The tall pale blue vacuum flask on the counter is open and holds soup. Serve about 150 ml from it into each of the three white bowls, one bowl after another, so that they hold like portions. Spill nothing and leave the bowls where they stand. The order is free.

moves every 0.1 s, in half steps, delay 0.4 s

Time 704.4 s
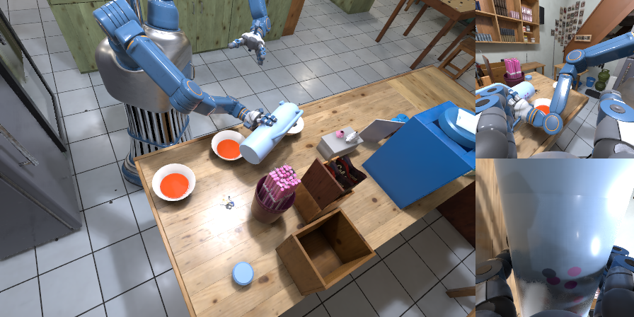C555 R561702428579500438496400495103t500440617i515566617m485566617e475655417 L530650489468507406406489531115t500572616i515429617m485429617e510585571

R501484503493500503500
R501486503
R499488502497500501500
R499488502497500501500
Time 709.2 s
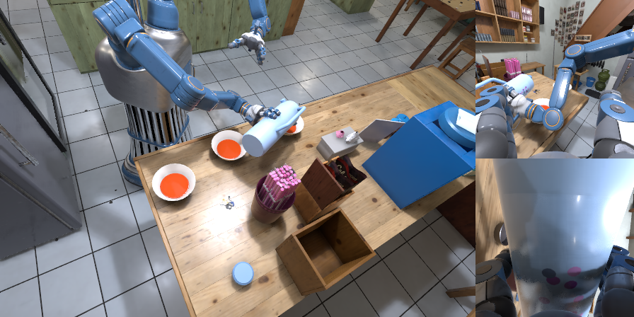C555 R562695429579500439505400507103t500440617i515566617m485566617e476649416 L530650489468507406406489531115t500572616i515429617m485429617e510585571

R497512498508500491500
R495514497510500492500
R496512499510500492500
R496510499508500491500
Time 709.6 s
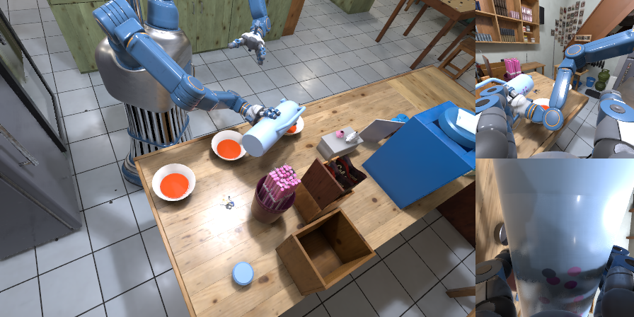C555 R562695429579500439506400507103t500440617i515566617m485566617e476649416 L530650489468507406406489531115t500572616i515429617m485429617e510585571

R496510499507500493500
R498506499506500494500
R498504499
hold
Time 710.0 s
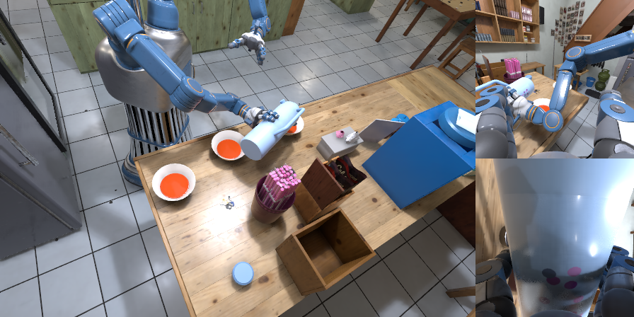C555 R562698428579500438500400500103t500440617i515566617m485566617e475652416 L530650489468507406406489531115t500572616i515429617m485429617e510585571

R497498501
hold
hold
hold
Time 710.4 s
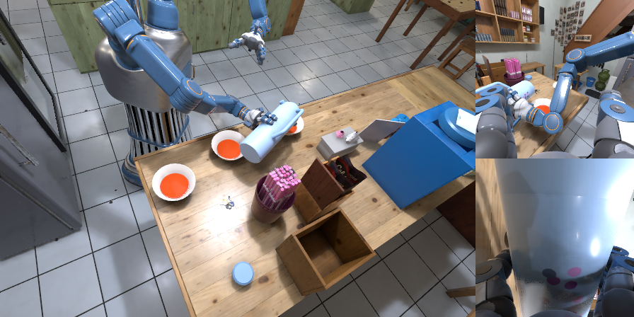C555 R561701428579500438497400496103t500440617i514566617m484566617e475655417 L530650489468507406406489531115t500572616i515429617m485429617e510585571

hold
hold
hold
hold
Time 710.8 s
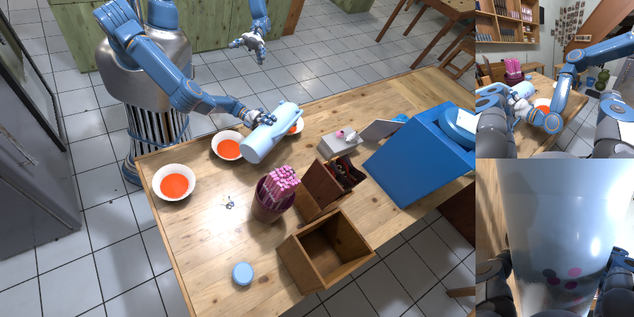C555 R561701428579500438497400496103t500440617i514566617m484566617e475655417 L530650489468507406406489531115t500572616i515429617m485429617e510585571

hold
hold
hold
hold
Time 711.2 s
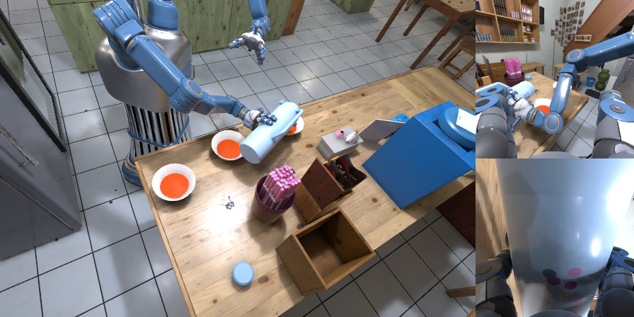C555 R561701428579500438497400496103t500440617i514566617m484566617e475655417 L530650489468507406406489531115t500572616i515429617m485429617e510585571

hold
Ri500481504m502484503
hold
hold
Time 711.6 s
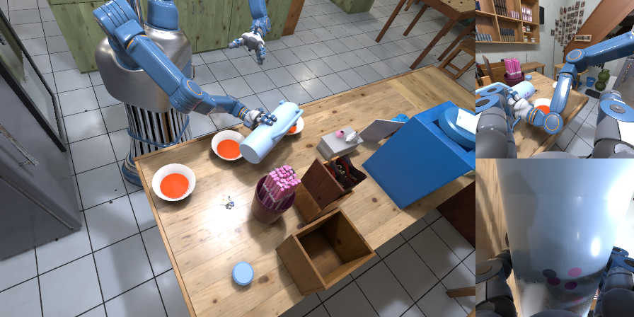C555 R561701428579500438497400496103t500440617i514566617m484566617e475655417 L530650489468507406406489531115t500572616i515429617m485429617e510585571

hold
hold
hold
hold
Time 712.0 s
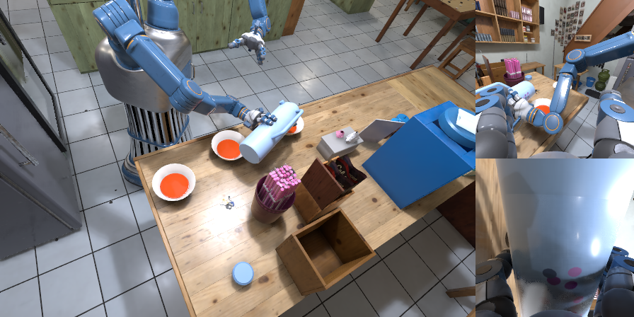C555 R561701428579500438497400496103t500440617i514566617m484566617e475655417 L530650489468507406406489531115t500572616i515429617m485429617e510585571

R497490498502500497500
R493484493504500493500
R482476484512500489500
R470468473520498484500
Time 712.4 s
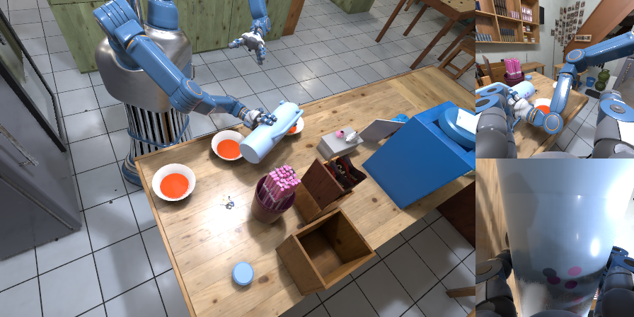C555 R561701428579500438497400496103t500440617i514566617m484566617e475655417 L530650489468507406406489531115t500572616i515429617m485429617e510585571

R455460459523498479500e452486438
R443456449526498479500
R433454442526498479500
R428454439526496479500
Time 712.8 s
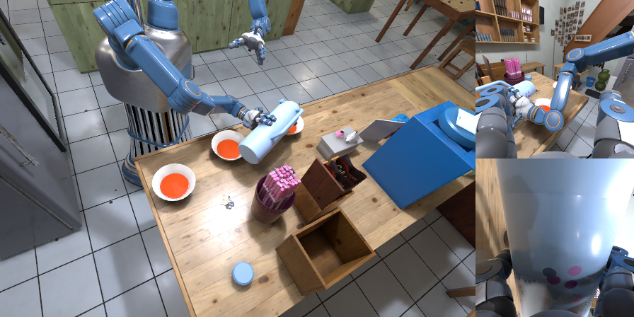C555 R560699426579500439493401490103t500440617i514566617m484566617e473654414 L530650489468507406406489531115t500572616i515429617m485429617e510585571

R424456437525496480500i501481503m504484503
R423458435522496481500e406470439
R423460435522496481500
R422462433524496482500
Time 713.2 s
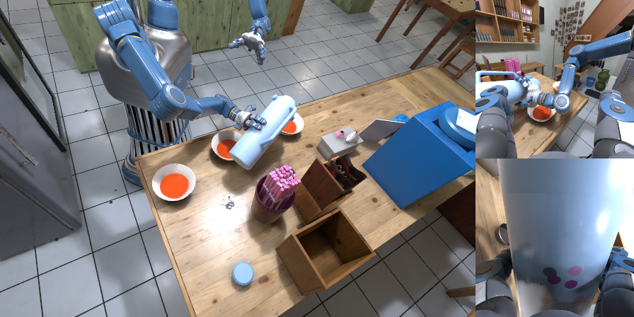C555 R548691415580500440478407471103t500440617i513566617m483566617e460649399 L530650489468507406406489531115t500572616i515429617m485429617e510585571

R426466430524494482500
R428470427523494484500
R431476422523492484500
R434478419524492482500
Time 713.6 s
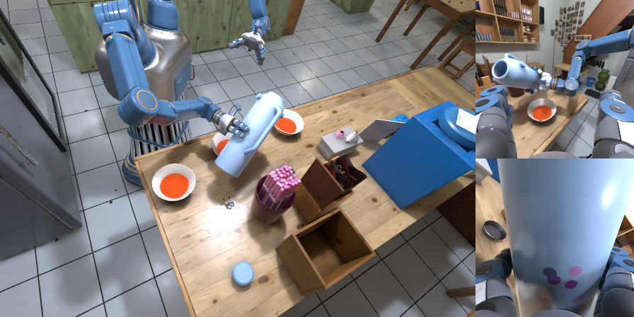C555 R531682401582500443467419452103t500440617i514566617m484566617e440642386 L530650489468507406406489531115t500572616i515429617m485429617e510585571

R435484417525490483500e400456497
R438488415524488485500
R442492410524488485500
R448494407524488485500
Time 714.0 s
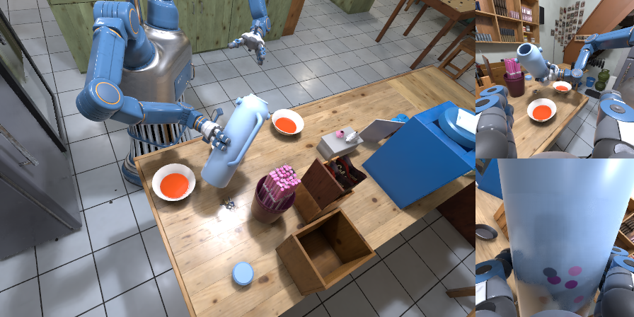C555 R515677385585500447460434436103t500441617i514566617m484566617e417631379 L530650489468507406406489531115t500572616i515429617m485429617e510585571

R451500406525486487500
R452504405526484489500
R454510406526484489500i502480504m505483504
R457518408525486490500
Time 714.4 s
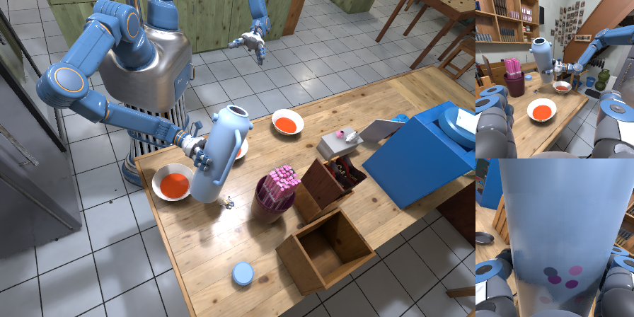C555 R502675366589500455460454421103t500441617i513566617m484566617e398622380 L530649489468507406406489531115t500572616i515429617m485429617e510585571

R462528416525486490500
R466534421523488491500
R470540435519490493500
R478544450515494495500
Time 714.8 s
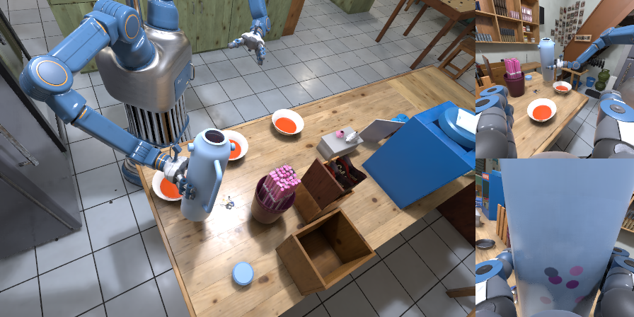C555 R491677345594500465467475409103t500442617i513567617m484567617e390621381 L530649489468507406406489531115t500572616i515429617m485429617e510585571

R484546466509496497500
R490542479504498498500
R495536490503500499500t500527499i502478504m504481504
R496528495
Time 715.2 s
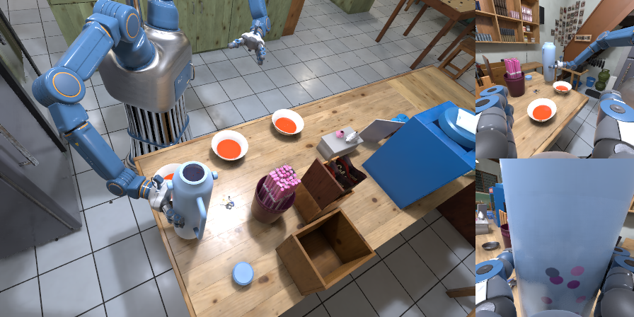C555 R484685328597500475475493403103t500442617i514568617m484568616e396628380 L530650489468507406406489531115t500572616i515429617m485429617e510585571

R497516498
R498508499
R500500500
hold
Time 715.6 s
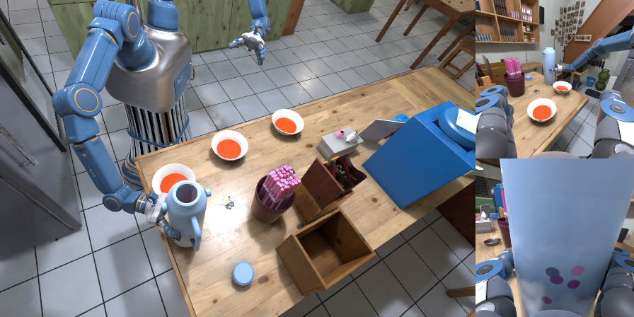C555 R481696322598500478478500402103t500442617i514568617m484568616e403639381 L530650489468507406406489531115t500572616i515429617m485429617e510585571

hold
hold
R499500502500500500500t500514501i501489503m502490503
Rt500501500i500499500m500499500
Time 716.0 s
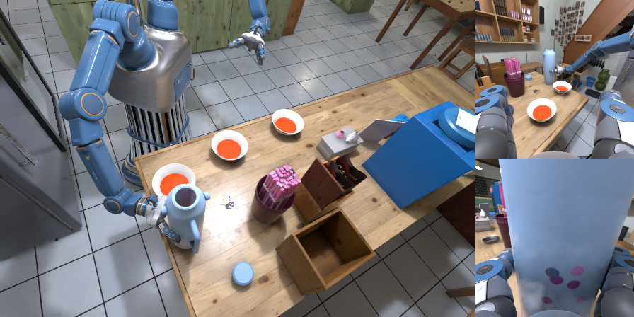C555 R481699322597500478478500403103t500442617i515568617m485568616e405642381 L530649489468507406406489531115t500572616i515429617m485429617e510585571

Rt500499500i500501500m500501500
Rt500499500i500501500m500501500
Rt500498501i500502501m500502501
Rt500498501i500502501m500502501
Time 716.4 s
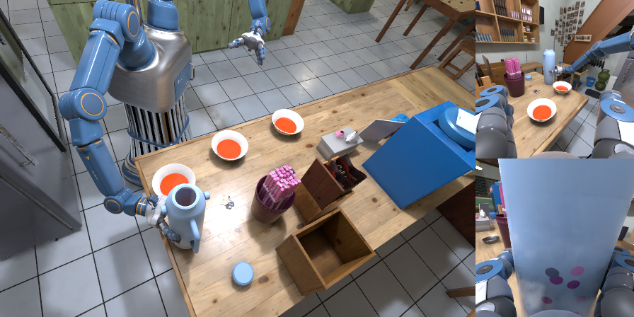C555 R481699322597500477477500403103t500442617i515568617m485568616e405642382 L530649489468507406406489531115t500572616i515429617m485429617e510585571

Rt500489499i500507497m500507497
Rt500483495i501509495m500509495
Rt500486495i501508495
Rt500493497i501503498m500503498
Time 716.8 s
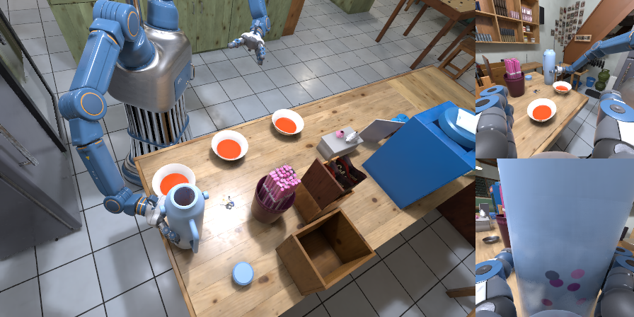C555 R481699322597500477477500403109t500439617i515571616m485571616e404642382 L530649489468507406406489531115t500572616i515429617m485429617e510585571

Ri500498501m500498501
Ri500496503m500496503
R494500501t500495496i500501499m500502499
R489498502t500490492i500508494m500508494
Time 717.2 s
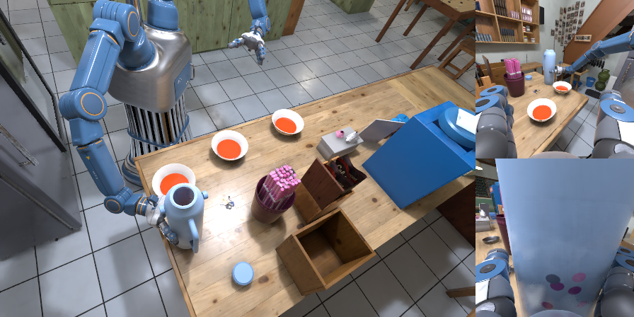C555 R481699322597500477477500403115t500425614i515579612m484579612e405642382 L530649489468507406406489531115t500572616i515429617m485429617e510585571

R479498503t500488491i500510492m500510492
R467498507
R453496510e463490502
R439492513e452484504
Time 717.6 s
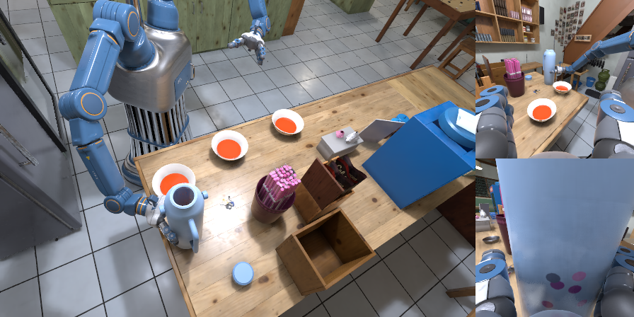C555 R481699322597500477477500403115t500423612i515578613m484578613e404642382 L530649489468507406406489531115t500572616i515429617m485429617e510585571

R428488515e449474505
R421484518e445470507
R419478519e444466509
R419472519e449462510
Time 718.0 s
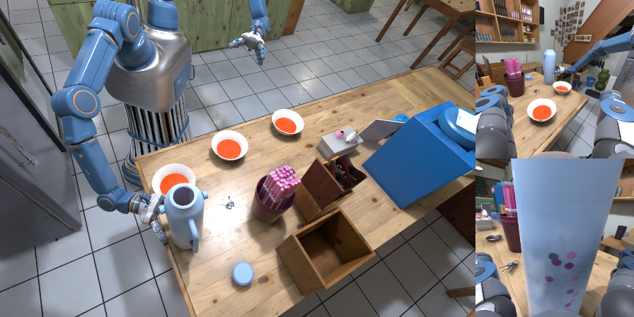C555 R474699323597500477477500403115t500412604i515587606m485587606e399640382 L530649489468507406406489531115t500572616i515429617m485429617e510585571

R425470516e455462511
R434468514e459466512
R450474511
R470482506
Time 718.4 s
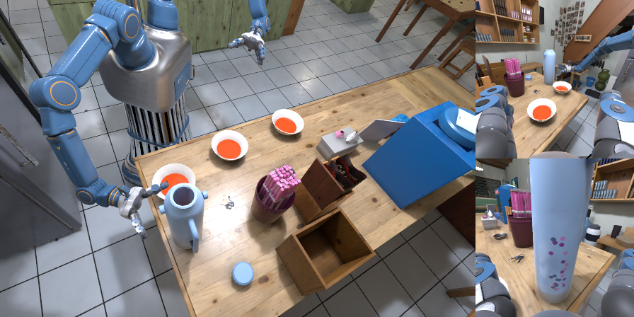C555 R457695327597500477477500403115t500411603i515588606m485588606e387634383 L530650489468507406406489531115t500572616i515429617m485429617e510585571

R485490505
hold
hold
R500500500
